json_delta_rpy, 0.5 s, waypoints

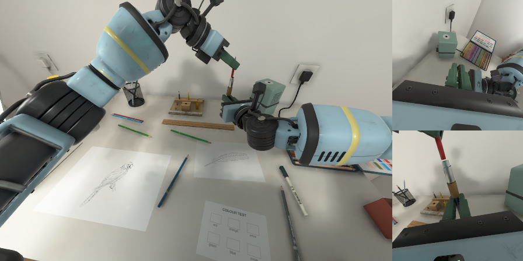R 704 -51 126, 94 34 -9, 34 -94 -1, 10. L 698 -52 245, 26 -78 -57, -94 -34 4, 6. Base. Camera 258 10 368, 73 9 -68, 12 -99 0

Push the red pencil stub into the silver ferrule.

{"right": {"position": {"x": -0.6, "y": 1.0, "z": -1.6}, "rotation": {"roll": -0.2, "pitch": 0.0, "yaw": 0.1}, "grip": 0.00}, "left": {"position": {"x": 0.8, "y": -5.1, "z": 1.4}, "rotation": {"roll": 8.8, "pitch": 1.3, "yaw": 0.1}, "grip": 0.00}, "base": {"forward": 0.7, "left": -0.6, "turn_left": 0.0}}
